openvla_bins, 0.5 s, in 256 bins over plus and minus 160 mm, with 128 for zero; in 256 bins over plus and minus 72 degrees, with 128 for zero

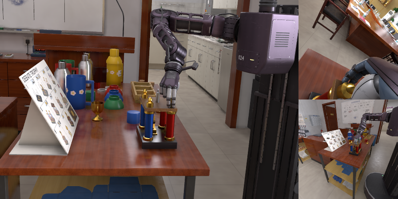R 82 15 1312, -5 97 24, -23 22 -95, 27, tips 13 18 105, 20 57 105, 5 59 105, -8 36 47, -18 35 43. Base. Camera 1245, 5 -97 -23

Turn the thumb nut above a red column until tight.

127 129 127 130 82 118 90 128 129 128 128 129 128 128 129 128 127 127 133 129 126 131 128 128 128
